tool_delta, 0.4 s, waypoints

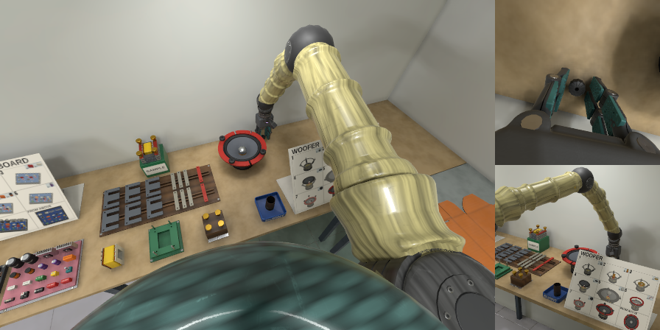R 86 825 850, 0 100 1, -93 0 -36, 40. Base. Head -19 52. Camera 847, 0 79 62, 100 0 0

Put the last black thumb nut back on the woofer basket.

R500500501500500500481 B500500500 E501500
